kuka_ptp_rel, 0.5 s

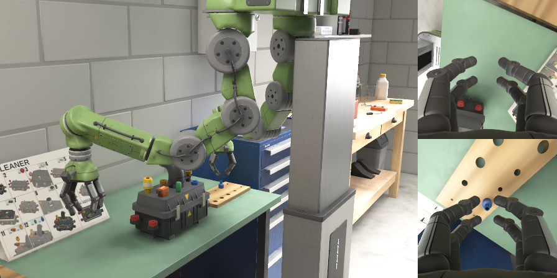R joints 28 11 19 65 141 118 68, 485 -409 874, 0 1 -100, 71 71 1, 20, tips 19 -18 146, 18 18 147, -18 18 147, -18 -18 147. L joints 32 -12 54 69 124 143 -70, 422 409 978, 0 0 -100, 95 31 0, 32, tips 18 24 146, 18 -24 147, -18 -24 147, -18 24 147. Torso joints 838. Base. Camera -581 1256 1480, 55 -80 -23, -83 -56 1

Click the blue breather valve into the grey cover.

R: PTP_REL {A1 -0.25, A2 2.75, A3 -5.54, A4 -4.13, A5 4.76, A6 -10.12, A7 5.47}
L: GRIP(32.2)
